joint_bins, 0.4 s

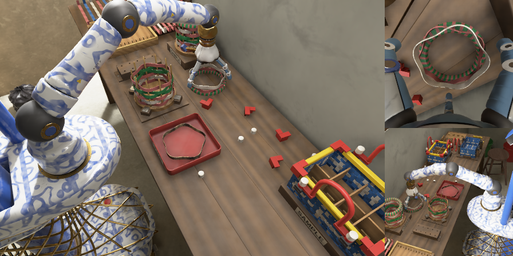R joints -18 56 -10 59 8 67 -8, 650 140 48, -1 0 -100, 95 30 -1, 142, tips 0 -96 138, 83 48 138, -83 48 138. Torso joints 476. Base. Camera 195 -593 757, 29 56 -77, 88 -48 -1

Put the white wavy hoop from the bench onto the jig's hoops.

128 128 128 128 128 127 128 255 128 134 133 122 125 133 134 125 133 128 128 128 128
